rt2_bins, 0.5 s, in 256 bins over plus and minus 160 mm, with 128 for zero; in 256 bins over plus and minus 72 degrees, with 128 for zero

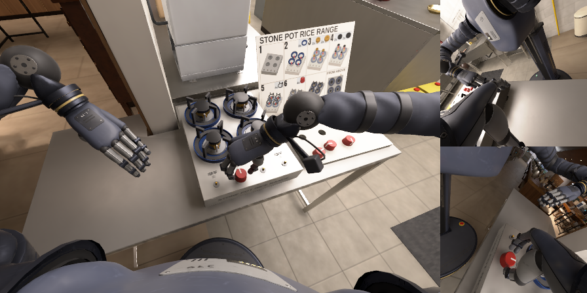R 341 -31 102, 1 2 -100, -27 96 1, 37, tips 15 20 125, 23 72 126, 6 71 126, -10 43 56, -22 42 51. L 320 280 160, 0 1 -100, 45 89 0, 96, tips 15 31 112, 21 -124 112, 4 -125 113, -12 -125 109, -29 -121 89. Base. Camera 122 7 525, 58 5 -82, 9 -100 0

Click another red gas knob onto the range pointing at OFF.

0 145 95 146 128 128 112 119 128 129 128 128 129 128 128 128 127 128 128 131 128 128 130 128 128 128 128 128 128 0 128 128 128 128 128 128 128 128 128 128 128 128 128 128 128 128 128 128
